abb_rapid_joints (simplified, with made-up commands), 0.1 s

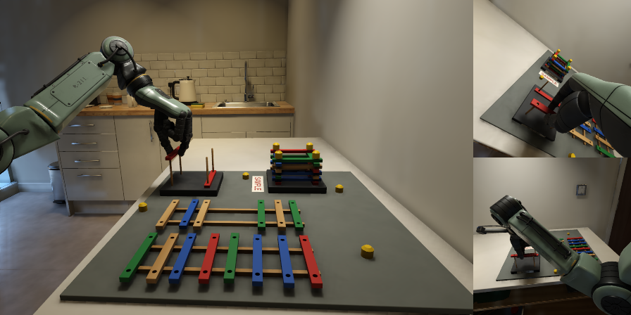R joints -55 17 108 -34 -104 48, 463 374 107, -1 -1 -100, 99 -13 0, 1, tips 20 42 148, 22 70 150, 8 54 76, -13 52 68. Torso joints 690. Base. Camera 605 -366 284, 2 96 -26, 100 -3 -2
MoveAbsJ [-55.2,16.6,107.9,-33.7,-103.7,48.2], v10, fine, tool0;
g_MoveTo 0.6;
Set_thumb [20.4,42.3,148.2];
Set_index [21.6,70.1,149.9];
Set_middle [8.3,53.9,76.2];
Set_ring [-13.3,51.8,67.7];
Set_torso [689.8];
Set_base [0.0,0.0,0.0];

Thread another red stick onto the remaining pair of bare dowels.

MoveAbsJ [-55.2,16.4,107.5,-33.6,-103.2,48.6], v20, fine, tool0;
g_MoveTo 0.0;
Set_thumb [21.7,54.0,144.5];
Set_index [23.3,58.9,146.3];
Set_middle [8.2,53.0,76.7];
Set_ring [-13.3,51.2,68.0];
Set_base [-0.2,0.0,0.0];
